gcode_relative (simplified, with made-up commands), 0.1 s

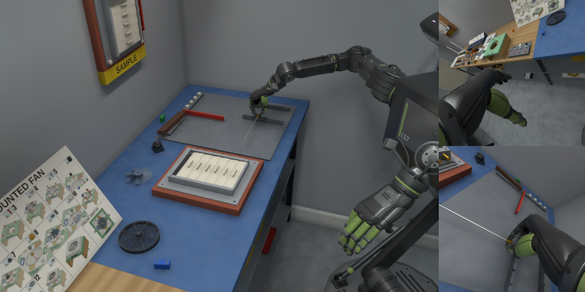R 327 -625 880, 2 4 -100, 75 -66 -1, 0, tips 15 36 124, 16 58 125, 6 44 69, -10 40 61, -20 38 55. L 440 250 1060, 0 0 -100, -100 0 0, 96, tips 15 12 123, 21 -106 124, 4 -106 125, -13 -107 122, -28 -104 102. Base. Camera 930 761 1744, -24 -79 -56, -95 31 -3

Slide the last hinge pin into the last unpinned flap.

T1 G91 G1 X7.9 Y15.4 Z-1.1 A0.2 B0.2 C-0.3 S0.0
T2 G91 G1 X0.3 Y0.0 Z-0.1
